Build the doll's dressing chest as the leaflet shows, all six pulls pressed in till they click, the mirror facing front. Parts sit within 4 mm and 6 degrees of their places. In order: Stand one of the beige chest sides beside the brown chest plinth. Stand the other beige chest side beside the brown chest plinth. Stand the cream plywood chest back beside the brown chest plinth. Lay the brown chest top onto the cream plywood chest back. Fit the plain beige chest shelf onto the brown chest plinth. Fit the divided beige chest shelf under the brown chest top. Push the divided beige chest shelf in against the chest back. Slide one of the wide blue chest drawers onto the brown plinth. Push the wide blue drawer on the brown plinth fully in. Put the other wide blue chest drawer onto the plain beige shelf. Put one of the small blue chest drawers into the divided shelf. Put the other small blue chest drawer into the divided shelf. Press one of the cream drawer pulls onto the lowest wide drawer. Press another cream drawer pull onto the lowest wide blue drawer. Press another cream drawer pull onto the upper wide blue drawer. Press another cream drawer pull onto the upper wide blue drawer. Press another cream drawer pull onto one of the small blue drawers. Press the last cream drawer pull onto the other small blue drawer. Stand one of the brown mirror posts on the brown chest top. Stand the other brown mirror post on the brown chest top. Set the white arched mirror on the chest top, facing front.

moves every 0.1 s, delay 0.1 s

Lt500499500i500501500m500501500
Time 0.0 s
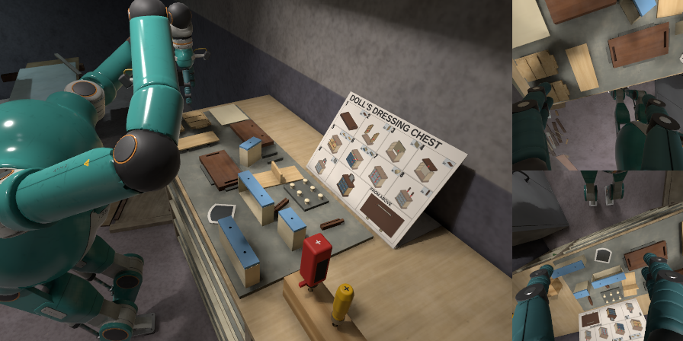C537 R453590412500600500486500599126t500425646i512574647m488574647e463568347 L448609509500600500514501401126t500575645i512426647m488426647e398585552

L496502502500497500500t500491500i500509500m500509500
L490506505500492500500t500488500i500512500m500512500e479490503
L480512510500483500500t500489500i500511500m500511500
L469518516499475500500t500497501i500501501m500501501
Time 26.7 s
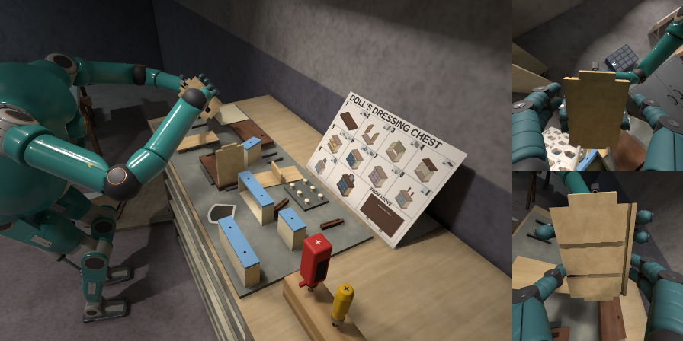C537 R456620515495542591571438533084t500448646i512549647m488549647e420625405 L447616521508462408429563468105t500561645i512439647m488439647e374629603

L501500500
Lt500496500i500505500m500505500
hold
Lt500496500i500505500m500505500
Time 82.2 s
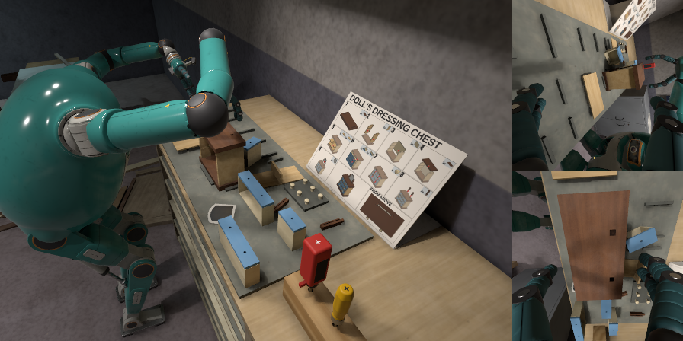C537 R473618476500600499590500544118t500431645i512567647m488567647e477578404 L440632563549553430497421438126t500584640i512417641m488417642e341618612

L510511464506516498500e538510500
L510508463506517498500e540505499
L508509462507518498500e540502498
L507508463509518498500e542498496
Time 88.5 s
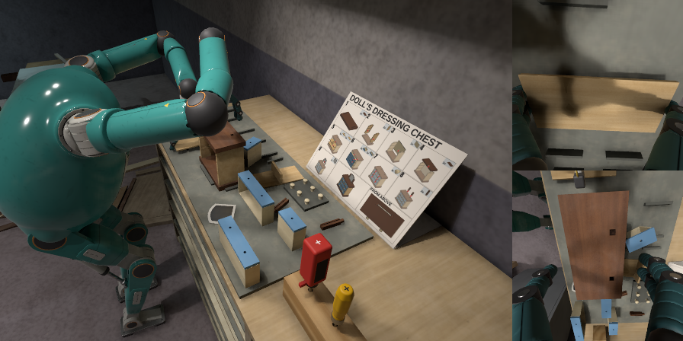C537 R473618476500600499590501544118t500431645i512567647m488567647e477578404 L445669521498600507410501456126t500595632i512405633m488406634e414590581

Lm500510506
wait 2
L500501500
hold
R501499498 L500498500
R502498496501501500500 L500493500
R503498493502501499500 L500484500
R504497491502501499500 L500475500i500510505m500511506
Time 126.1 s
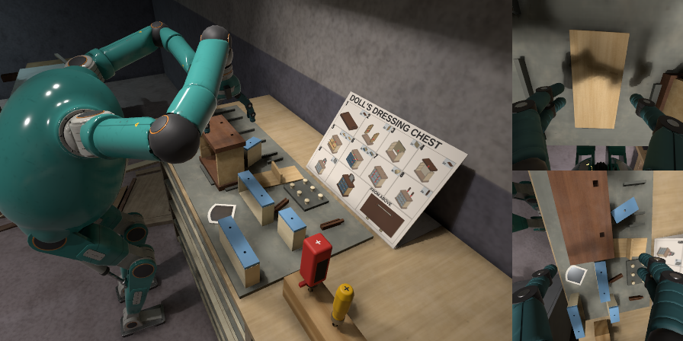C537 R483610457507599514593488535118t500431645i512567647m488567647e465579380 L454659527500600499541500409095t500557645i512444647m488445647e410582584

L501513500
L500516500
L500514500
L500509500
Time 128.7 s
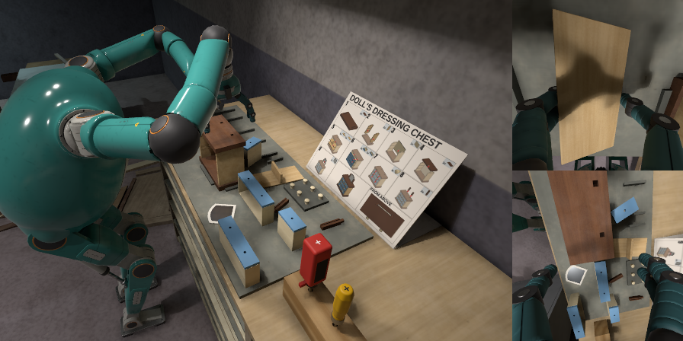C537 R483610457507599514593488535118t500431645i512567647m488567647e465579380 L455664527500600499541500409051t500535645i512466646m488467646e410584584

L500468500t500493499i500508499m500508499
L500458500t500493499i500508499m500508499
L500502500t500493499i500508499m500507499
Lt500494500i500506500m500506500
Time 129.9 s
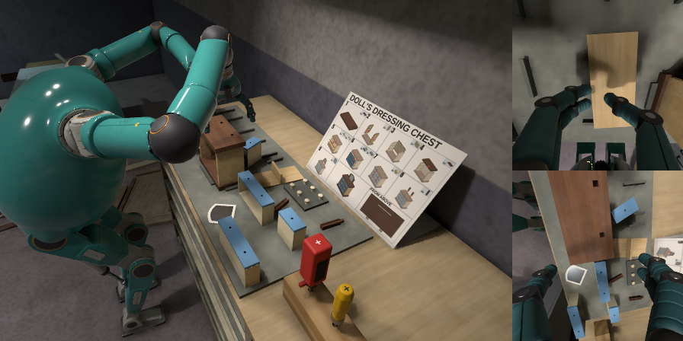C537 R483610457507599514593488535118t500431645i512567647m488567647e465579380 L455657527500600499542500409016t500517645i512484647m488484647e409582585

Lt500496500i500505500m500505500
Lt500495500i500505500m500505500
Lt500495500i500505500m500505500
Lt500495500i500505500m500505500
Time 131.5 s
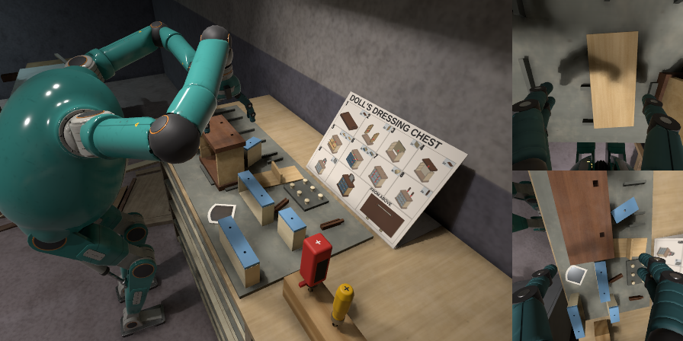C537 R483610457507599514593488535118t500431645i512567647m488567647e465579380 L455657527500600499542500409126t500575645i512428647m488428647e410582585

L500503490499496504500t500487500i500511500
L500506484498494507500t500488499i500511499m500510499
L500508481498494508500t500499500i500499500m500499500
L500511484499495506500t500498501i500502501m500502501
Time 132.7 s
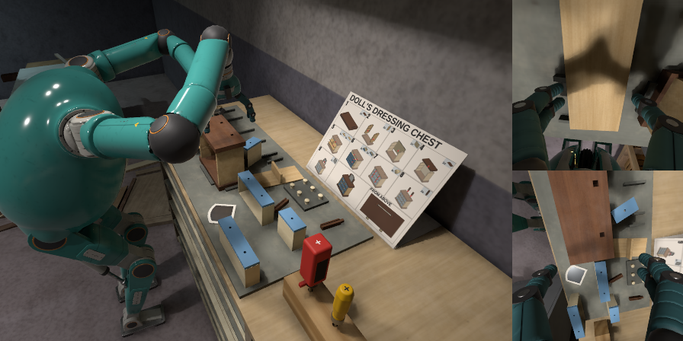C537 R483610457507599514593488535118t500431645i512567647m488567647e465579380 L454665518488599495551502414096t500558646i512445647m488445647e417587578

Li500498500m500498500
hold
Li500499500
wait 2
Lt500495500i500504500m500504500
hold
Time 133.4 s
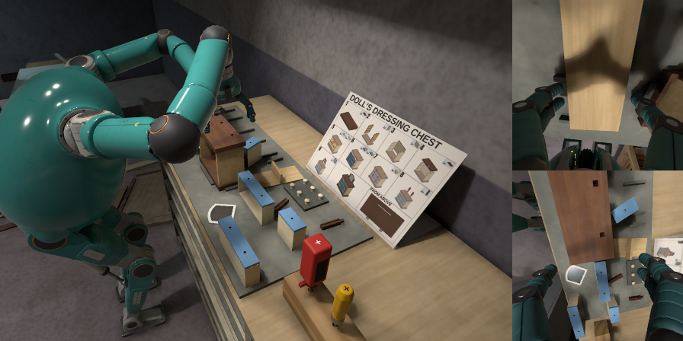C537 R483610457507599514593488535118t500431645i512567647m488567647e465579380 L454665518488599495551502414096t500557646i512444647m488443647e417587578

Li500504500m500504500
Li500505500m500504500
Lt500499500i500505500m500504500
Lt500498500i500505500m500504500
Lt500497500i500505500m500504500
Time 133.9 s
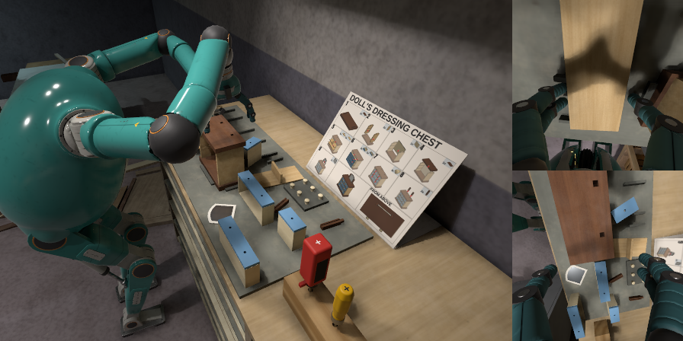C537 R483610457507599514593488535118t500431645i512567647m488567647e465579380 L454665518488599495551502414086t500553646i512450647m488449647e417587578

Lt500497500i500505500m500505500
Lt500497500i500505500m500505500
Lt500497500i500505500m500505500
Lt500501500i500499500m500505500
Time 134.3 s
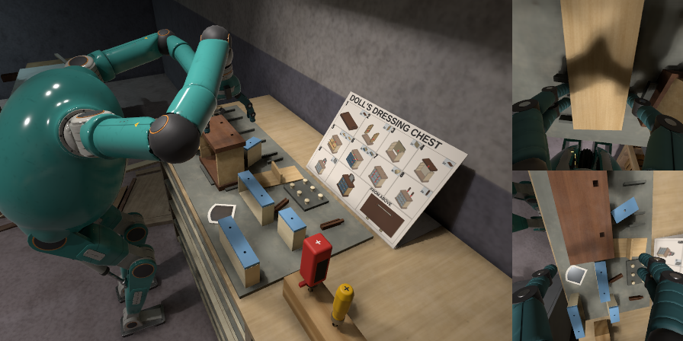C537 R483610457507599514593488535118t500431645i512567647m488567647e465579380 L454665518488599495551502414079t500550646i512454647m488454647e417587578

Li500499500m500505500
Lt500497500i500502500m500501500
Lt500490500i500507500m500504500
Lt500484499i500511499m500508499
Lt500485499i500511499m500510499
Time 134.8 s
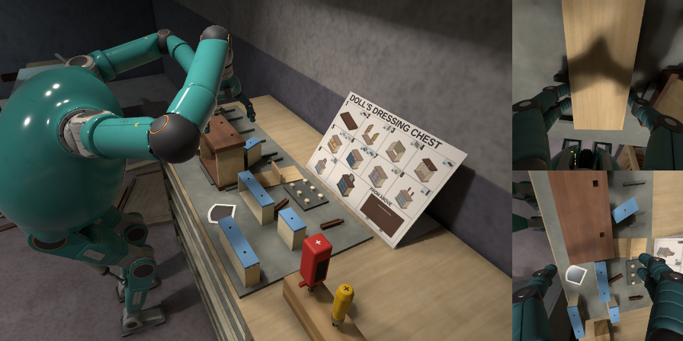C537 R483610457507599514593488535118t500431645i512567647m488567647e465579380 L454665518488599495551502414077t500549646i512455647m488456647e417587578

Lt500485499i500512499m500512499
L500499500t500485499
L500496500
L500489500
L500481500
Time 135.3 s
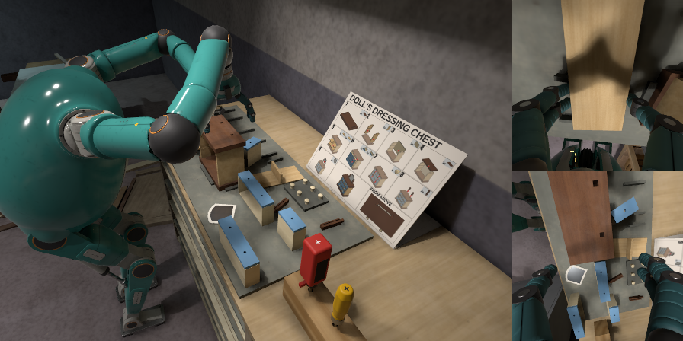C537 R483610457507599514593488535118t500431645i512567647m488567647e465579380 L454664518488599495551502414075t500548646i512456647m488456647e416586578

L500477500
L500478500
L500484501
L500492500
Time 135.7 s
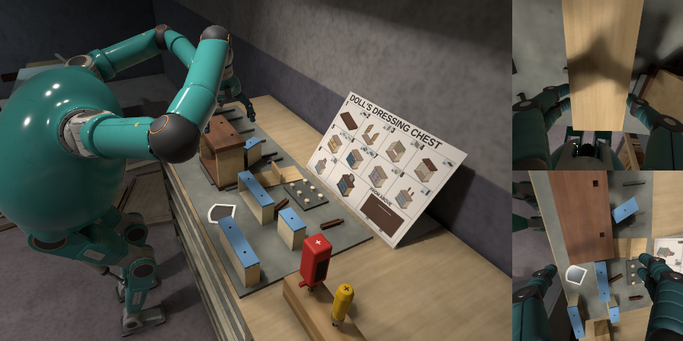C537 R483610457507599514593488535118t500431645i512567647m488567647e465579380 L454655518488599495551502414075t500548646i512456647m488456647e415582578

hold
hold
hold
R499497507500496498500t500509500i500493500m500493500 L502496502497500498500
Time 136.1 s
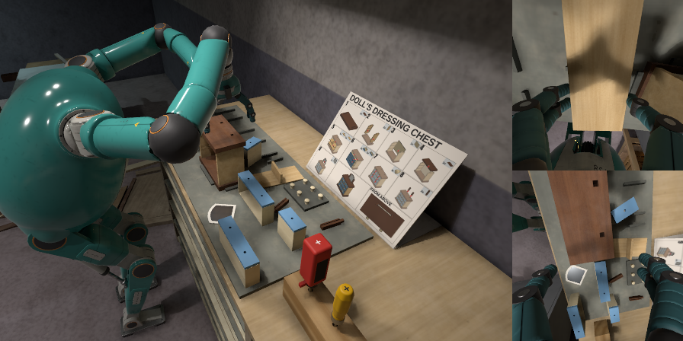C537 R483610457507599514593488535118t500431645i512567647m488567647e465579380 L454654518488599495551502414075t500548646i512456647m488456647e415582578

R499493515500491496500t500513500i500488500m500488500 L505491503493501494500
R498487526499484493500i500488500m500488500 L508484506488501490500
R497483534499479490500t500507500i500489500m500488500 L510478508484501486500
R497481540499476488500t500504500i500488500m500488500 L512473510480502483500
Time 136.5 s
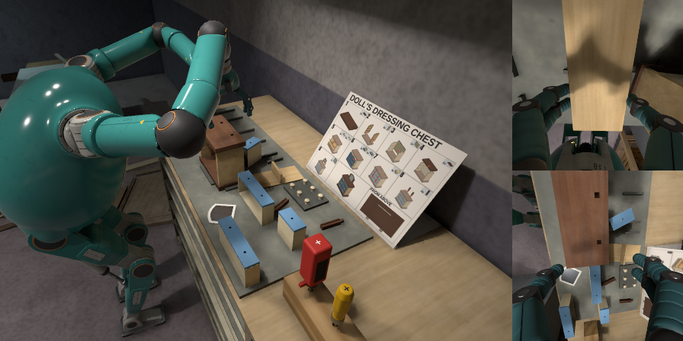C537 R483606464513598515584482551095t500443646i512555647m488555647e470577389 L457649519498598483550486414075t500548646i512456647m488456647e407582587

R497480542499475487500t500504500i500488500m500488500 L514471510478502481500e461507535
R496478547498472486500t500506500i500488500m500488500 L515470510477502480500
R496475553498469484500t500508500i500488500m500488500e511488548 L515470509477502479500
R496473556496467482500t500509500i500488500m500488500e504480547 L515471510477501479500
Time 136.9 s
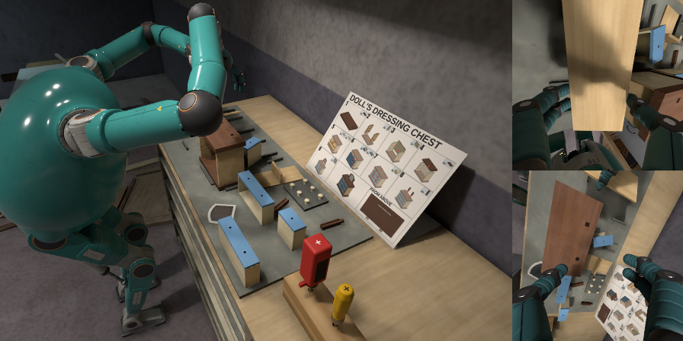C537 R482597484525595520553470579075t500449646i512541647m488541647e476574408 L463636523524585453537447424075t500548646i512456647m488456647e391587601

R496473557495467481500t500509500i500488500m500488500e498476546 L515471510478500479500
R496472557494467480500t500509500i500488500m500488500e494476547 L515471509478500478500
R496473556493468480500t500511500i500495500m500495500 L516471508479500478500
R496476553492470480500t500512500i500495500m500495500 L516472509479499478500
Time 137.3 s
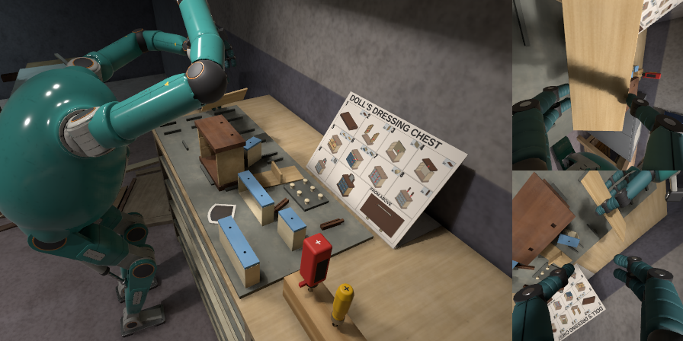C537 R481585508539588528500470595051t500460646i512527647m488528647e475564429 L470623526546554429515417446075t500548646i512456647m488456647e380598608

R499481549492472481500t500512500i500496500m500496500 L516473509479499478500
R507497540492473481500t500502499i500497499m500497499 L515475508481499479500
R514513530492476482500t500508498i500491498m500491498 L514478506483499481500
R515519519494482486500t500503500i500499500m500499500 L511484504487499486500
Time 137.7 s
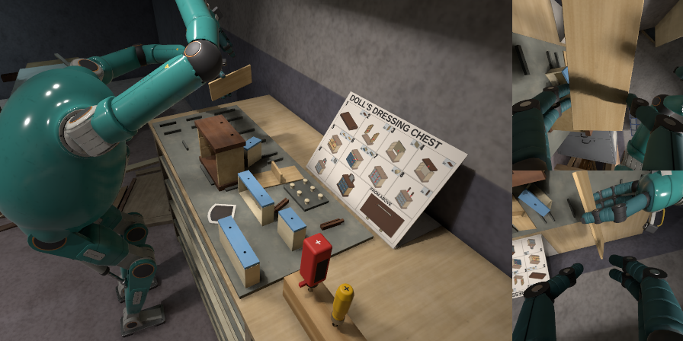C537 R482580528549580535455488589036t500470645i512523646m488523646e473563442 L477610530558516420487405472075t500548646i512456647m488456647e378617608

R511515510496489491500t500510498i500495499m500495499 L507490503491499491500
R505508504498495495500t500501501i500503501m500503501 L503494501
Rt500501501
hold
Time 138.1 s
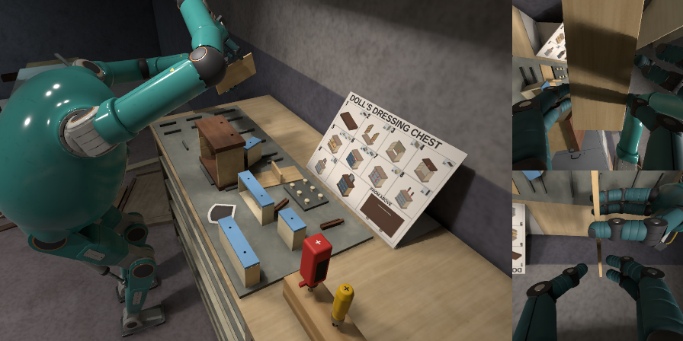C537 R486585532553576538442499582027t500477645i512521646m488521646e474566442 L480606531560501420477404482075t500548646i512456647m488456647e379623606

L500501500499500500500
hold
L500500500
hold
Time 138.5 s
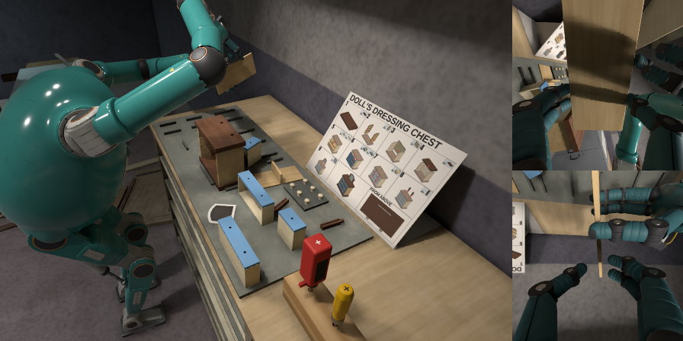C537 R486585532553576538442499582030t500476646i512523647m488523647e474566442 L480606531560500420477404483075t500548646i512456647m488456647e379624606

hold
hold
R502504503
R504507505499499500500
R507511507498499500500
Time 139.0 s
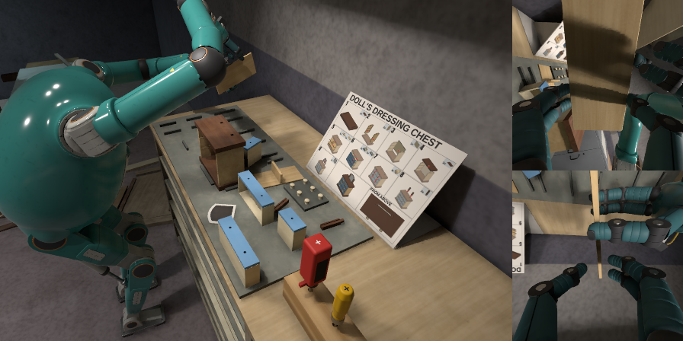C537 R487586533553576538442499581030t500476646i512523647m488523647e474567443 L480606531560500420477404483075t500548646i512456647m488456647e379624606

R508512508
R508511507
R506509505
hold
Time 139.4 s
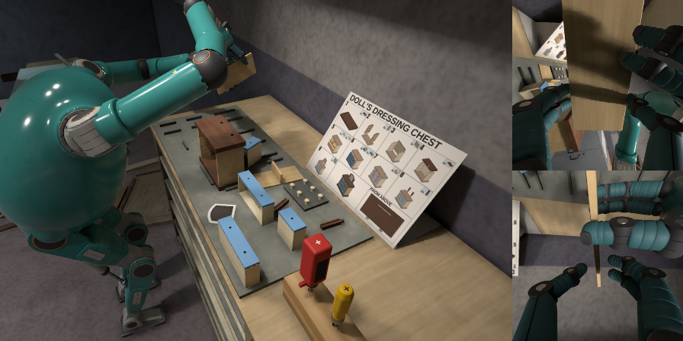C537 R490591536553576538442500581030t500476646i512523647m488523647e475569445 L480606531560500420477404483075t500548646i512456647m488456647e379624606

R501502501
hold
Rt500506500i500495500m500495500
hold
Rt500506500i500495500m500495500
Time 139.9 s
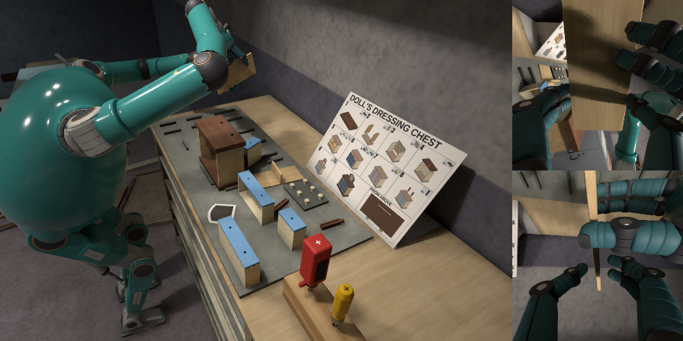C537 R490592536553576538442500581023t500480646i512520647m488520647e475570445 L480606531560500420477404483075t500548646i512456647m488456647e379624606

Rt500506500i500495500m500495500
Rt500506500i500495500m500495500
Rt500506500i500495500m500495500
Rt500506500i500495500m500495500
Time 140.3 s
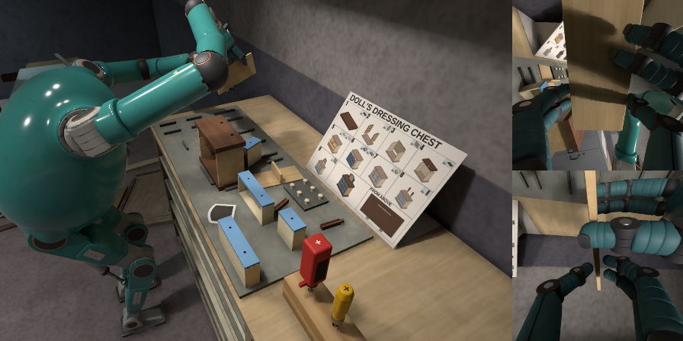C537 R490592536553576538442500581010t500487646i512514647m488514647e475570445 L480606531560500420477404483075t500548646i512456647m488456647e379624606

Rt500506500i500495500m500495500
Rt500506500i500495500m500495500
Rt500501500i500495500m500498500
Rt500507496i500495497m500495497
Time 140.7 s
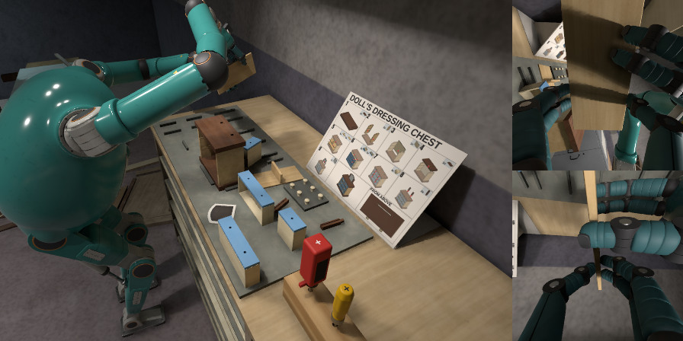C537 R490591536553576538442500581003t500491647i512511647m488511647e475570445 L480606531560500420477404483075t500548646i512456647m488456647e379624606

Rt500514492i500490495m500489495
Rt500520489i500486493m500486493
hold
Rm500486494
Lt500492500i500506500m500506500
Lt500501500i500500501m500500501
Lt500502500i500498500m500498500
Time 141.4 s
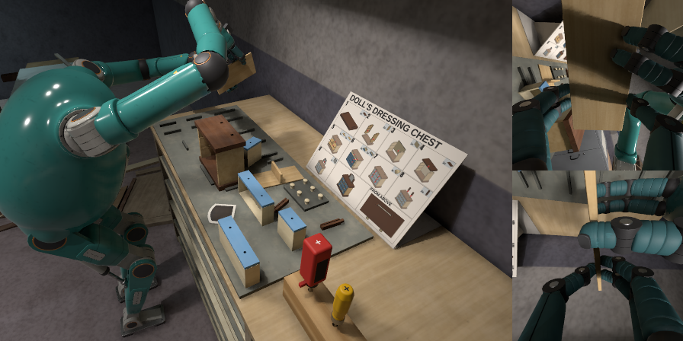C537 R490592536553576538442500581000t500492645i512510646m488510646e475570445 L480606531560500420477404483077t500549645i512455647m488455647e379624606

Lt500503500i500497500m500497500
Lt500503500i500496500m500496500
Lt500507500i500492500m500491500
Lt500508500i500489500m500489500
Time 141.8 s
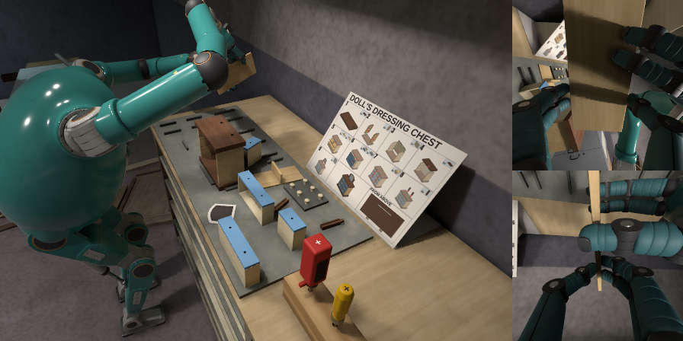C537 R490592536553576538442500581000t500492645i512510646m488510646e475570445 L480606531560500420477404483086t500554646i512450647m488451647e379624606

hold
hold
hold
hold
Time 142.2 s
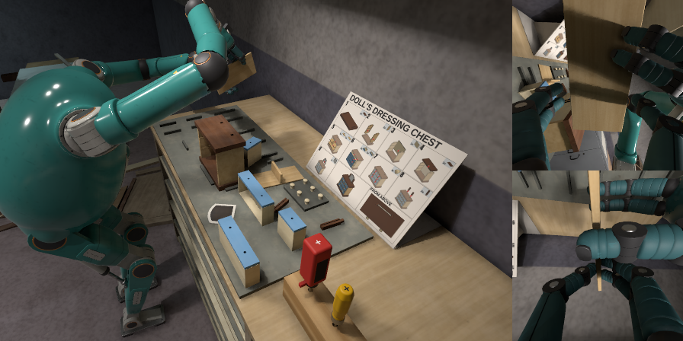C537 R490592536553576538442500581000t500492645i512510646m488510646e475570445 L480606531560500420477404483100t500559646i512442647m488442647e379624606

hold
L497500503
L493500509
L489500514
L488500515
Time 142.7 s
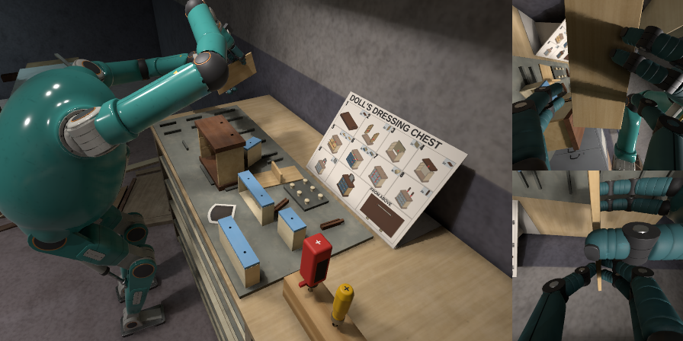C537 R490592536553576538442500581000t500492645i512510646m488510646e475570445 L478606533560500420477404482100t500560646i512442647m488442647e375624607

L491500512
hold
hold
hold
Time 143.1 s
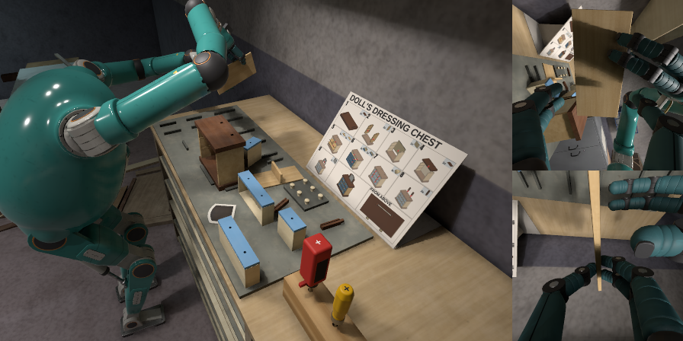C537 R490592536553576538442500581000t500492645i512510646m488510646e475570445 L475606537560500420477404482100t500560646i512442647m488442647e372625608

L500500500
L499500501
L495500506504499500500
L490500513508498501500
L482498523514497502500
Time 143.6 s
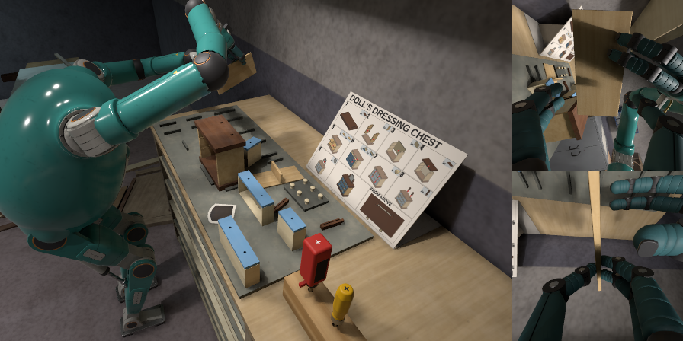C537 R490592536553576538442500581000t500492645i512510646m488510646e475570445 L474606539561503421477405479100t500560646i512442647m488442647e369622610

L474499533521496503500e464454512
L468500543527496504500e456445509
L465502549531496505500
L466506553533496506500
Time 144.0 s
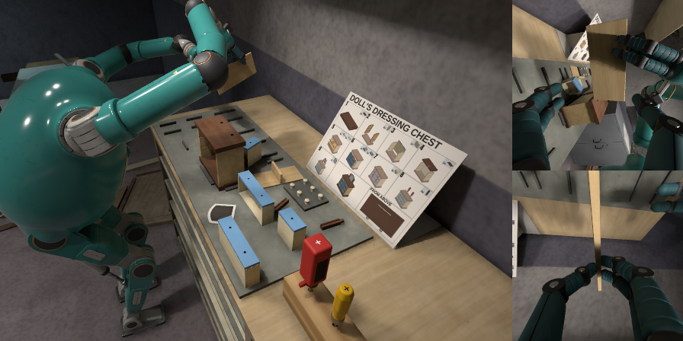C537 R490591536553576538442500581000t500492645i512510646m488510646e475569445 L462607555564531430484416448100t500560646i512442647m488442647e351601613

L468510554533498507500
L470513555532499509500
L472515555532500510500
L473516554531502511500
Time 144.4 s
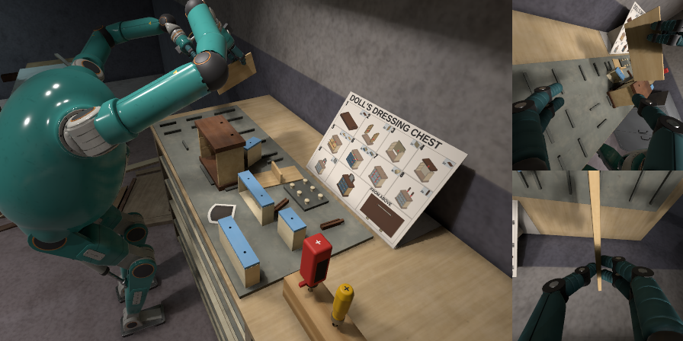C537 R490592536553576538442500581000t500492645i512510646m488510646e475569445 L448612579560566456493449414100t500560646i512442647m488442647e339588611

Ri500485493 L474515552530503511500
L477514547527502511500
L481512540523502510500
L487510529516502508500
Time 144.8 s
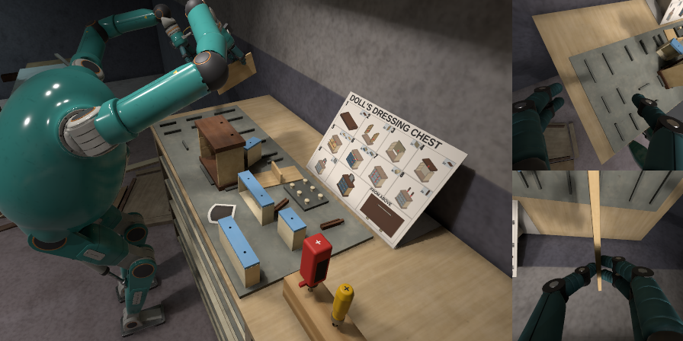C537 R490592536553576538442500581000t500492645i512510646m488510646e475569445 L437618601547587486495487401100t500560646i512442647m488442647e337585610

L491507518511501505500
L496503508
L499501502
hold
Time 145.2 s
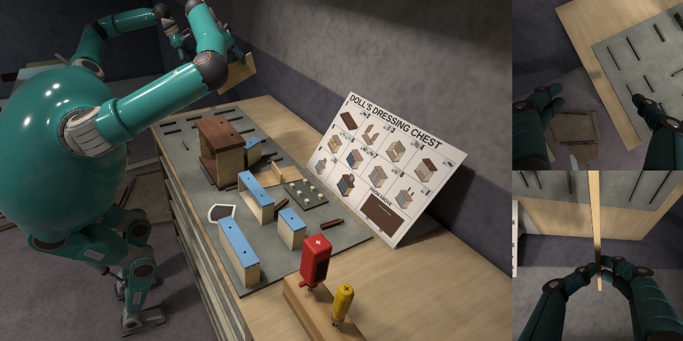C537 R490592536553576538442500581000t500492645i512510646m488510646e475569445 L433620608542591498494500400100t500560646i512442647m488442647e336585610

hold
L500500500
B496497498
B490491493
B482484488
